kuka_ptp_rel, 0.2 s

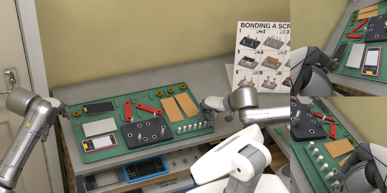R joints 61 80 -74 134 47 -47 55, 571 -225 885, 5 3 -100, 86 50 6, 0, tips 17 40 135, 17 63 135, 7 47 80, -11 43 71. L joints 40 68 -13 116 87 -82 2, 605 336 999, 0 0 -100, -71 71 0, 104, tips 9 10 133, 25 -112 135, 7 -113 135, -11 -113 131. Torso joints 627. Base. Camera -352 408 2049, 67 -27 -69, -33 -94 5

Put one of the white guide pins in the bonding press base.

R: PTP_REL {A1 0.07, A2 0.06, A3 0.02, A4 0.03, A5 0.12, A6 -0.01, A7 -0.04}
R: SET_thumb({thumb_x 0.6, thumb_y 9.0, thumb_z -3.1})
R: SET_index({index_x 1.0, index_y -9.3, index_z -3.2})
R: SET_middle({middle_x 0.1, middle_y -0.7, middle_z -3.8})
R: SET_ring({ring_x 0.3, ring_y 0.4, ring_z -2.9})
